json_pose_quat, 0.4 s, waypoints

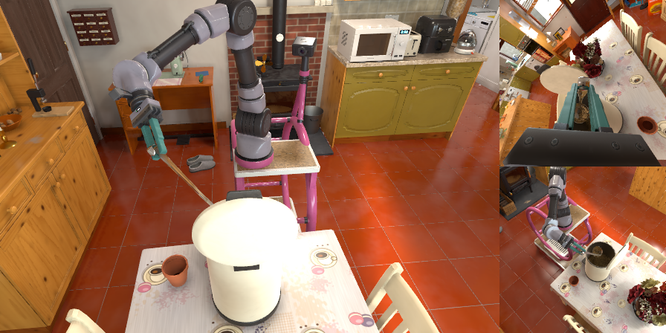R 724 -376 1382, 81 31 -50, -12 -74 -66, 19. Camera 1368 -192 1793, -80 5 -59, 8 100 -2
{"arm": {"position": [0.724, -0.376, 1.382], "rotation": [0.290, -0.840, 0.213, -0.407], "gripper": 0.019}}

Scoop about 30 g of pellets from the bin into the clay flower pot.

{"arm": {"position": [0.707, -0.459, 1.377], "rotation": [0.314, -0.837, 0.202, -0.399], "gripper": 0.010}}
